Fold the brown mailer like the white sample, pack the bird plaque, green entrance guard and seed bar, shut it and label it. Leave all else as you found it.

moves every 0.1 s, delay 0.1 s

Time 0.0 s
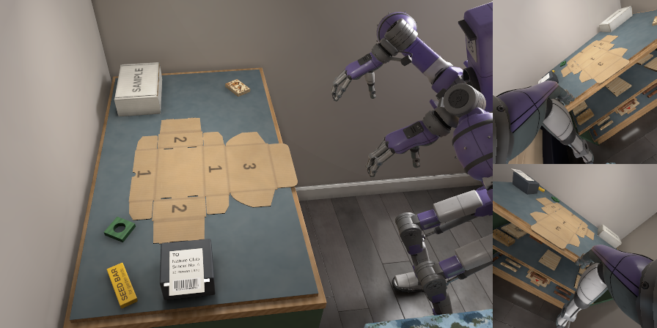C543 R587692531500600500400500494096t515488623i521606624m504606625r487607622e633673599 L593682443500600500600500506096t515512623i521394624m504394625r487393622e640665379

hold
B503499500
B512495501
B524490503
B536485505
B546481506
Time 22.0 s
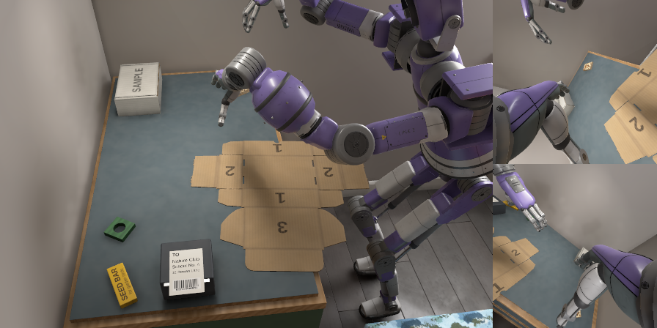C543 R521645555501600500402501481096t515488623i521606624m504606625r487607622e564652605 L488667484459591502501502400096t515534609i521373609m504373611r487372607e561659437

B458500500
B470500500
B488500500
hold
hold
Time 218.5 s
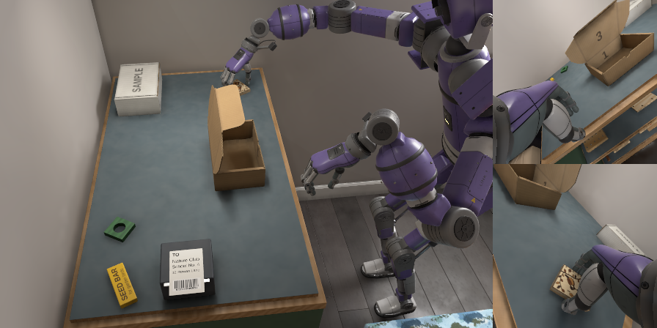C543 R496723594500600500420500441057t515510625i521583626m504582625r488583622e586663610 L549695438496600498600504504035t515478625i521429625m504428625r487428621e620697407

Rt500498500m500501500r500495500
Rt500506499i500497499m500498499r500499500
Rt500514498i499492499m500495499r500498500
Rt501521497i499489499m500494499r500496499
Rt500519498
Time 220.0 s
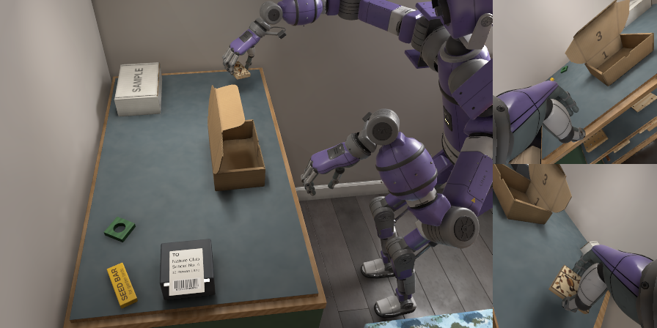C543 R496701590479598505420486442052t516512624i521579625m504579625r487578621e595655619 L549695439496600498600504504035t515478625i521429625m504428625r487428621e620697407

R501494449496507501500
R500499442495508500500
R501500440495509499500e482495484
R502500440495509499500e480495481
R502500440495509500500e477498477
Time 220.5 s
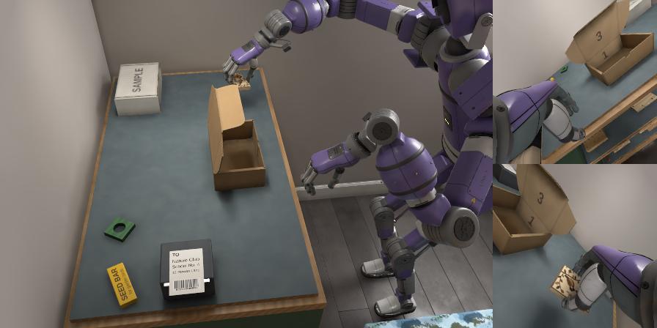C543 R496698562478597501413481455052t516512624i521579625m504579625r487578621e591652616 L549694439496600498600504504035t515478625i521429625m504428625r487428621e620697407

R502502441495509500500e476502474
R501500441495509500500e475503469
R501499441495509500500t499521497e475503465
R502500440495509500500e476503462
R502502442495508499500e478505460
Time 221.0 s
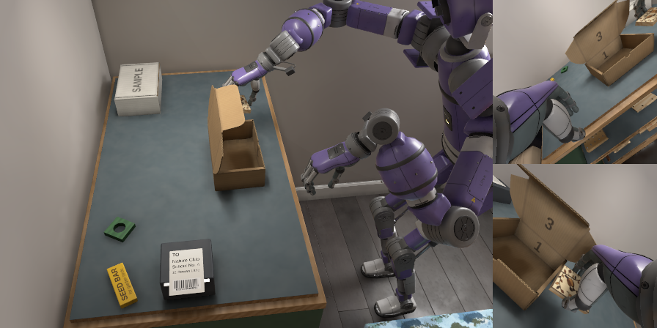C543 R497698529478597496407478472052t516512624i521579625m504579625r487578621e578652600 L549695439496600498600504504035t515478625i521429625m504428625r487428621e620697407

R501501443495508499500e479504455
R497506450497508497500e483504454
R494512457499506495500e486505454
R491515474501504493500
R491515487502502493500
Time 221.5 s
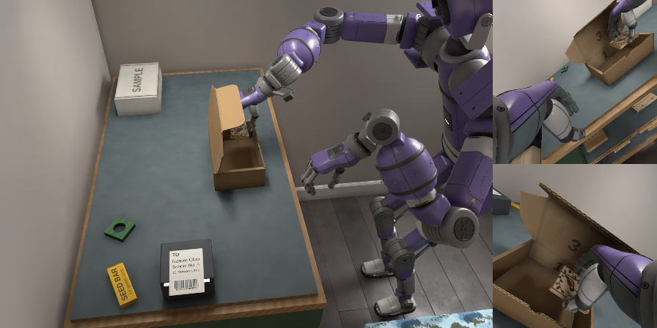C543 R496702502483598494403483485052t515512624i521579625m504579625r487578621e567655576 L549695438496600498600504504035t515478625i521429625m504428625r487428621e620697407

R494508496501500496500
hold
hold
hold
R499510501502500496500
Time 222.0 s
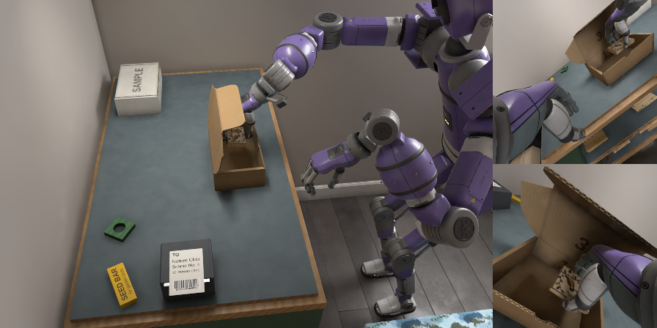C543 R494705500489599495402488486052t515512624i521579625m504579625r487578621e566656569 L549695439496600498600504504035t515478625i521429625m504428625r487428621e620697407

R498521501504500492500
R498532500503500492500
R498536500502500495500
R499529500501500497500
R500516500e500504495
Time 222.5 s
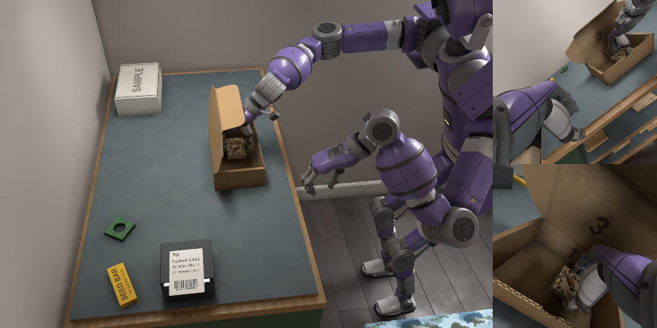C543 R494720501500600500401500485052t515512624i521579625m504579625r487578621e566662564 L549695439496600498600504504035t515478625i521429625m504428625r487428621e620697407

hold
R500501500
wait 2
Rt499516498i500491499m500495499r500498500
Rt500506500i500497500m500498500r500499500
Rt500499500i500501500m500501500r500501500
Rt500499500i500501500r500501500
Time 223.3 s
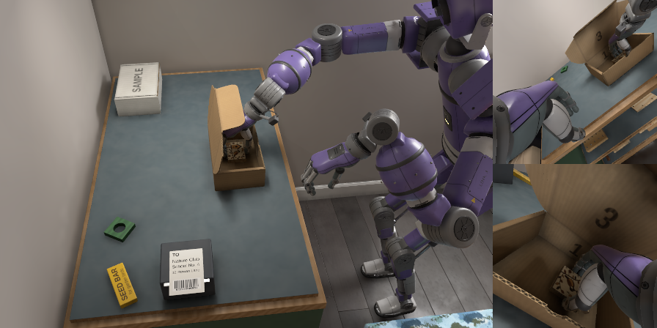C543 R494722501500600500401500486053t515511625i521579625m504579625r487578622e566663562 L549695439496600498600504504035t515478625i521429625m504428625r487428621e620697407

Rt500499500i500502500m500502500r500502500
Rt500498500i500502500m500503500r500503500
Rt500496500i500504500m500504500r500505500
Rt500498500m500504500r500505500
hold
Rt500501500i500501500
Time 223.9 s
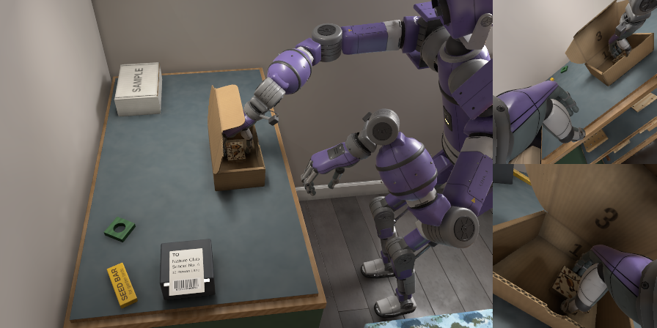C543 R494722501500600500401500486062t515507625i521584625m504584625r487584622e566663562 L549695439496600498600504504035t515478625i521429625m504428625r487428621e620697407

hold
Rt500501500
hold
R500498500 L501500498
R501489500500500502500 L506500491500498500500e510494490
R502477500498500505500 L514500481500494499500e522486478
R507461502496500509500 L524501467501490499500e539478468
R514453504496500512500 L531501457501488499500e550479469
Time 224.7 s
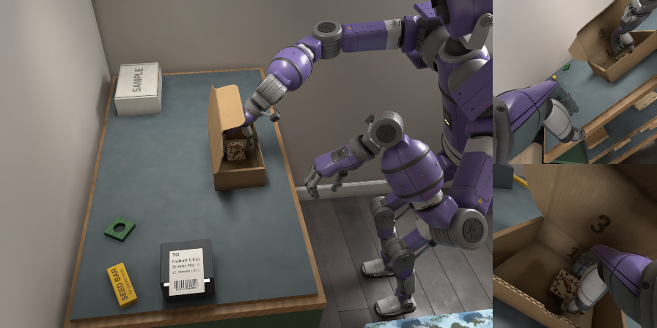C543 R494717501496600499401496486062t515508625i521585625m504585625r487585621e566660565 L552695434497600498600503508035t515478625i521429625m504428625r487428621e625694402

R525457513496500511500 L535500452501486498500e552485478
R533469525497500508500 L534500453501486498500e547493488
R535483539499499502500 L527501464501489498500
R534493548501499497500 L519501475500493499500
R533497552502499495500 L509501487500496499500
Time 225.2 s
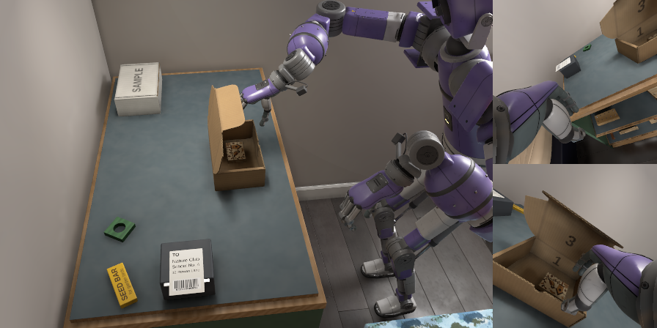C543 R507698511480598493403479486062t515508625i521585625m504585625r487585621e571653588 L569695412499600500595501530035t515478625i521429625m504428625r487428621e649688392

R533497554503499494500 L503501495
R532497553503499494500e534493546
R533498553503499494500e538493543
R533498554503499493500e542496541
R531498551503499494500e543498536
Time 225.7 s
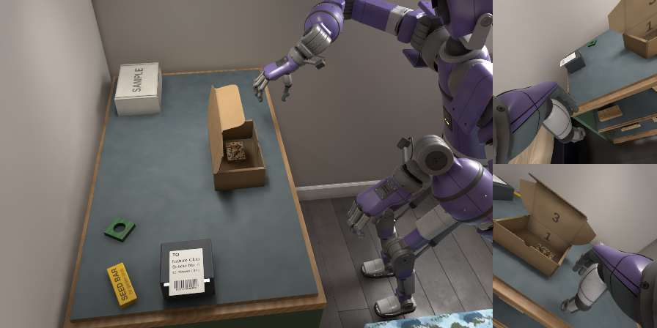C543 R525696539488599497402488484062t515508625i521585625m504585625r487585621e588651613 L571695408500600500594500533035t515478625i521429625m504428625r487428621e652689393

R525499540503499495500
R517499527502499496500
R509500514
hold
hold
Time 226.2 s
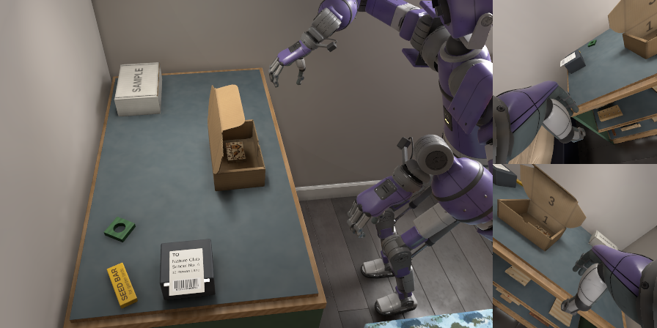C543 R537695558495600500402495482062t515508625i521585625m504585625r487585621e605650626 L571695408500600500594500533035t515478625i521429625m504428625r487428621e652689393

hold
hold
B501500499
B506502493
B517505482
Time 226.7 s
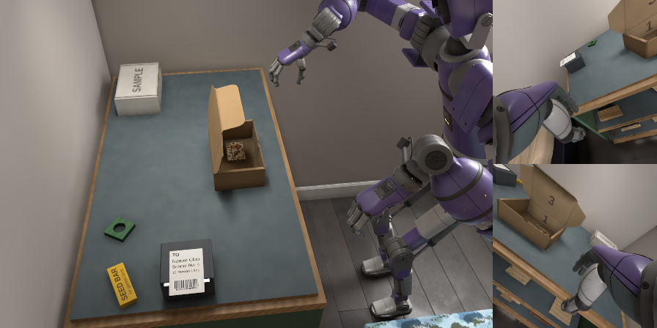C543 R537695558495600500402496482062t515508625i521585625m504585625r487585621e605650626 L571695408500600500594500533035t515478625i521429625m504428625r487428621e652689393

R498501500 B530509470
B542512458
B550514449
B557516441
B559516439
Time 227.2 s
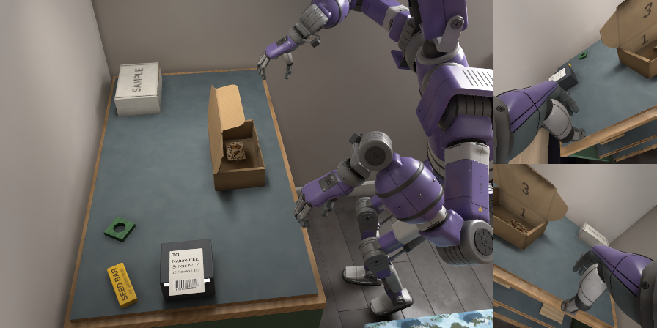C543 R525695569496600501400496497062t515508625i521585625m504585625r487585621e603650626 L537695416500600500598500519035t515478625i521429625m504428625r487428621e620689389

B561516437
B560516438
B555515443
B548513450
B538511460
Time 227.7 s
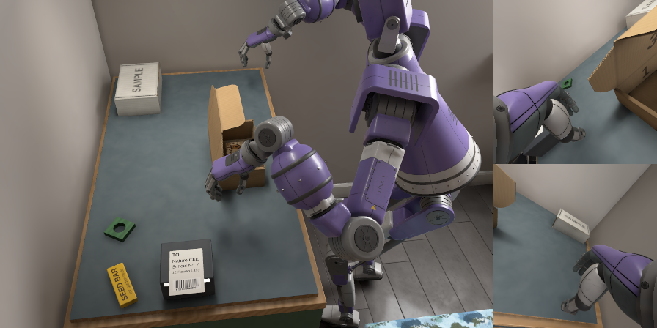C543 R510695589496600502402496519062t515508625i521585625m504585625r487585621e599650627 L487696437501600500600499497035t515478625i521429625m504428625r487428621e562689392

B526508472
B515505484
hold
hold
hold
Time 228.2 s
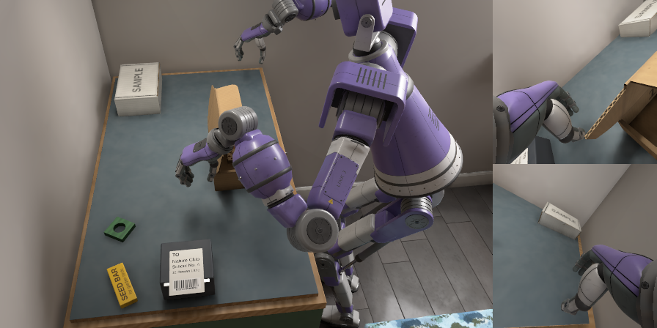C543 R506695596496600502404496526062t515508625i521585625m504585625r487585621e598650628 L473695446501600500599499489035t515478625i521429625m504428625r487428621e538689397

hold
hold
hold
hold
L492500497500501501500t500501500i500499500m500499500r500499500
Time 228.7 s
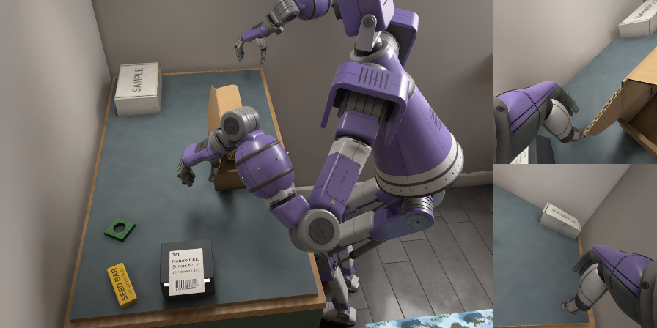C543 R507695596496600502404496526062t515508625i521585625m504585625r487585621e598650628 L473695446500600500599500489035t515478625i521429625m504428625r487428621e539689397

L481501494499503502500t500506500i500493500m500494500r500494500
L468502489498506504500t500512500i500488500m500488500r500488500
L457502485498508506500t500516500i500484500m500484500r500484500
L451502483498508507500t500517500i500484500m500484500r500484500
L448503483498508507500
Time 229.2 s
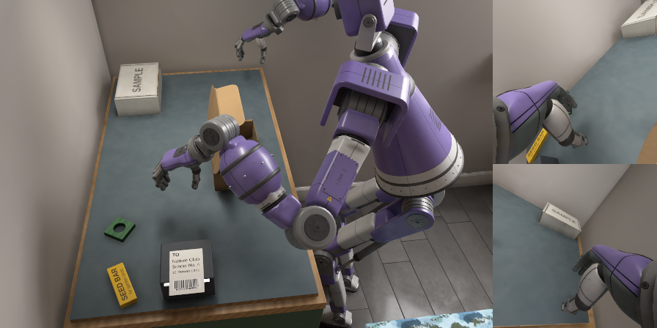C543 R507695596496600502404496526062t515508625i521585625m504585625r487585621e598650628 L457696441494600498598505480064t515492625i521413626m504414626r487413622e536687397

L447503482497509507500
L447503482497509508500
L448504482498509507500
L450507483499508505500
L459515486500506498500
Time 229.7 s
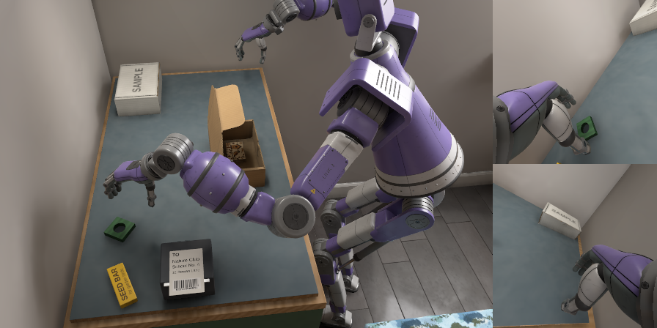C543 R507695596496600502404496526062t515508625i521585625m504585625r487585621e598650628 L429698431483598496592515464080t515501625i521406626m504406626r487406621e526684403

L470524491501505491500
L483525496502503488500
L493520500502501489500
L499512500501500493500
L500504500
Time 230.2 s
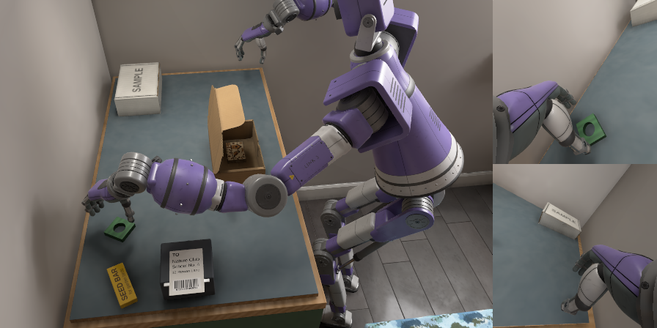C543 R507695596496600502404496526062t515508625i521585625m504585625r487585621e598650628 L419709428499600500591501458080t515501625i521406626m504406626r487406621e511680416

hold
L500500501
hold
hold
L500504500
L500509500
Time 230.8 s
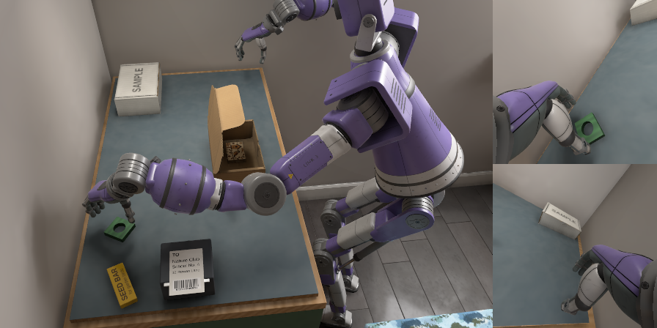C543 R507695596496600502404496526062t515508625i521585625m504585625r487585621e598650628 L419709428500600500591500459080t515501625i521406626m504406626r487406621e511680417

L500516501
L500521501
L501523501
L501521500
L500516499
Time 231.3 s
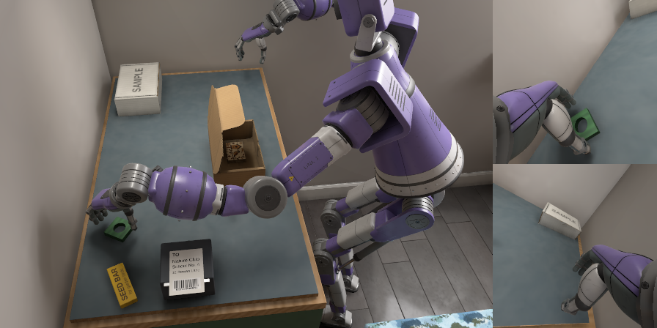C543 R507695596496600502404496526062t515508625i521585625m504585625r487585621e598650628 L419718428500600500591500459080t515501625i521406626m504406626r487406621e512683417

L499510500
L500505500
hold
hold
hold
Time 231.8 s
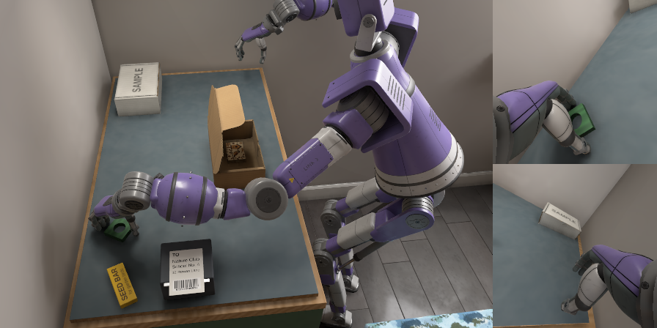C543 R507695596496600502404496526062t515508625i521585625m504585625r487585621e598650628 L419723428500600500591500459080t515501625i521406626m504406626r487406621e513685418

Lt500496500i500505500m500505500r500506500
Lt500491500i500510500m500511500r500512500
Lt500490500i500511500m500512500r500512500
Lt500491500i500511500m500512500r500511500
Lt500491500i500504500m500505500r500505500
Lt500498500i500505500m500501500r500503500
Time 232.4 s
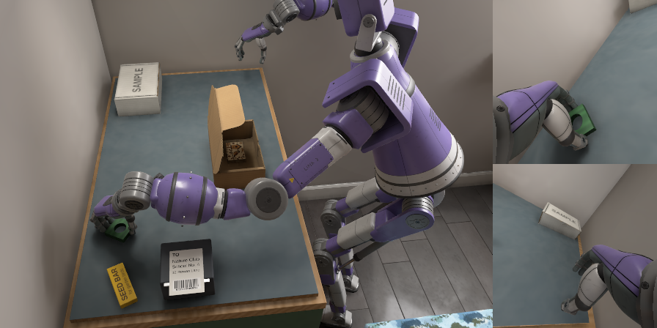C543 R507695596496600502404496526062t515508625i521585625m504585625r487585621e598650628 L419723428500600500591500459056t515491625i521420626m504420626r487421622e513685418

Lt500496499i500503499m500502499
Lt500488499i500507499m500505499
Lt501480498i500510499m500506499r501503500
hold
Lt500479497i500512498m500508498
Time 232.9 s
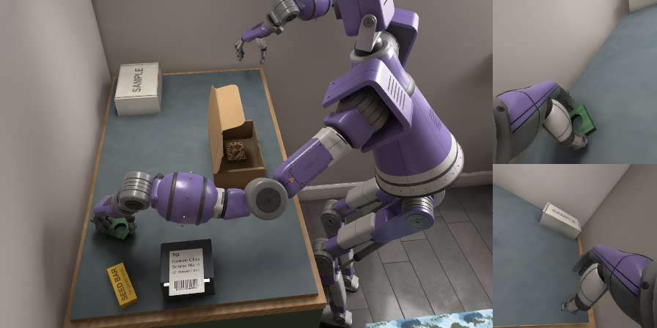C543 R507695596496600502404496526062t515508625i521585625m504585625r487585621e598650628 L419723428500600500591500459053t516489625i521421625m504421625r487422622e513685418

Lm500509498
Lr500503499
Lm500508499
hold
L500495500500500501500
L501485501499500504500
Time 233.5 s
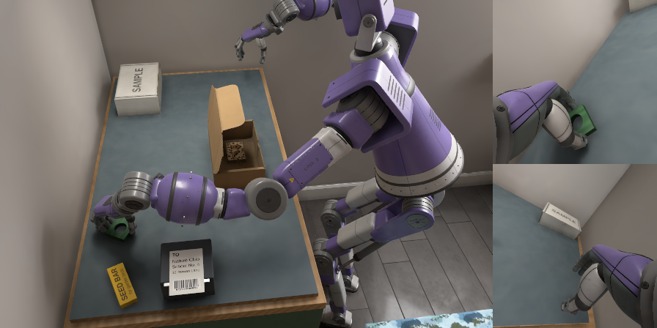C543 R507695596496600502404496526062t515508625i521585625m504585625r487585621e598650628 L419723428500600500591500459053t516490624i521422625m504422626r488422621e513685418

L502470500499500508500
L502455500498500512500
L508453501498499512500
L518459502499497509500
L531472502500494504500
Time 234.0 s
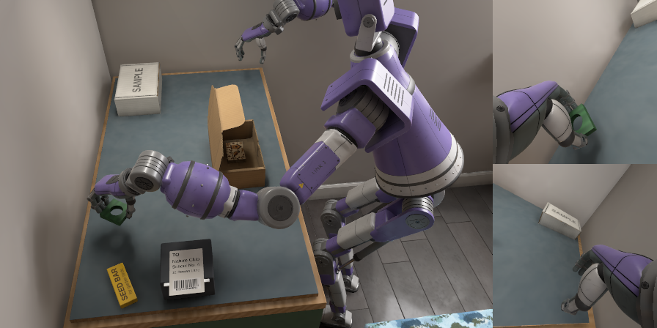C543 R507695596496600502404496526062t515508625i521585625m504585625r487585621e598650628 L421703428482598496590515460053t516490624i521422625m504422626r488423621e518684410

L545485502501491499500
L554493503502490495500e536499473
L557497504503489493500e534502479
L558498504503489493500e531508486
L558498503503489492500
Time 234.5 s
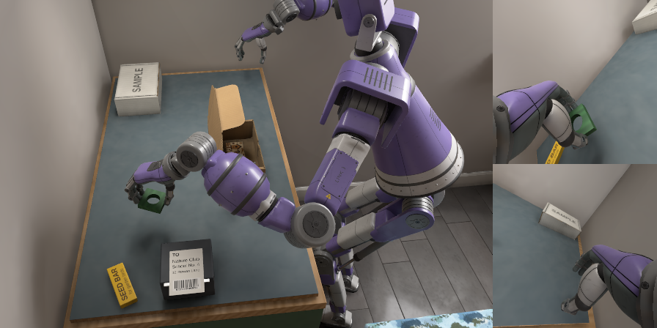C543 R507695596496600502404496526062t515508625i521585625m504585625r487585621e598650628 L447696430486599496596512476053t516490624i521422625m504422626r488423621e535684396

L557498502503489492500
L557499503503489492500
L548499502503490493500
L536499501502493495500
L521500500501496496500
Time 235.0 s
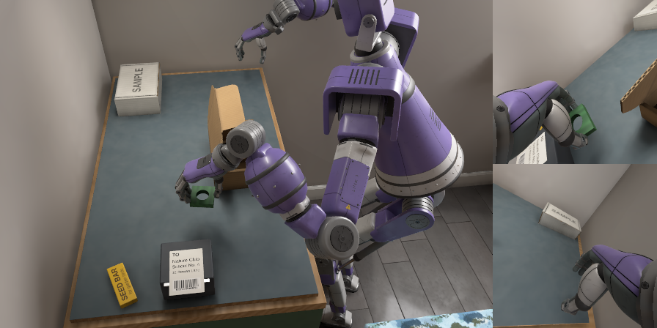C543 R507695596496600502404496526062t515508625i521585625m504585625r487585621e598650628 L476695432497600500600503496053t516490624i521422625m504422626r488423621e549692395

L509501500
hold
hold
hold
B498499504
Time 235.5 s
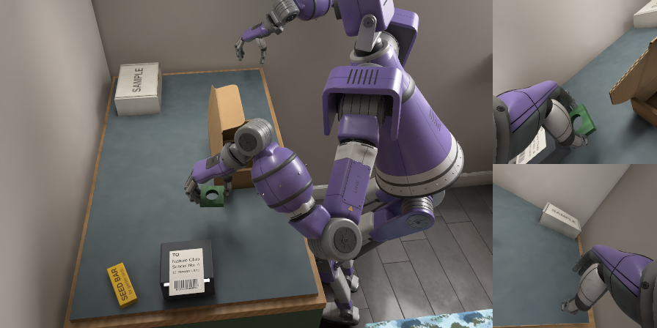C543 R507695596496600502404496526062t515508625i521585625m504585625r487585621e598650628 L480695432500600500600500498053t516490624i521422625m504422626r488423621e551694395

B494498515
B488497530
B482495545
B477493557
B473492566
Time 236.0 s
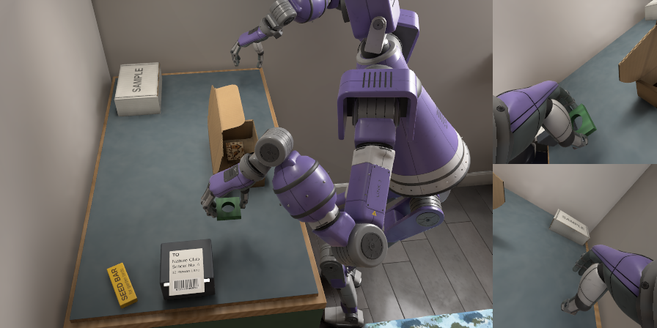C543 R503695585496600502401496516062t515508625i521585625m504585625r487585621e592650627 L493695419500600500600500508053t516490624i521422625m504422626r488423621e564693391

B472491568
B472491570
B473491568
B477492560
B481494550
